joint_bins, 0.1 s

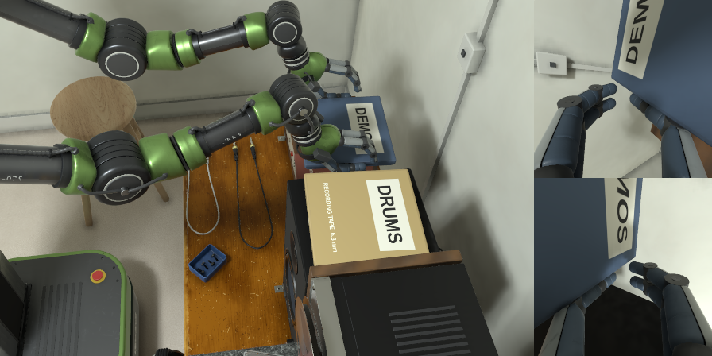R joints -17 52 50 -12 -85 17, 870 -51 345, 85 -8 -51, 52 8 85, 18, tips 0 -18 145, 12 17 146, -12 17 146. L joints -2 48 56 8 -85 -1, 884 159 345, 85 -15 -51, -52 -7 -85, 18, tips 0 18 146, 12 -17 147, -12 -17 147. Torso joints 555. Camera 574 -789 1291, 7 60 -79, 99 -12 0

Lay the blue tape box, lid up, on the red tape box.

128 128 127 128 128 128 33 128 128 128 128 128 128 128 128 128 128 128 128 128 128 128 36 128 128 128 128 128 128 128 128 128 121
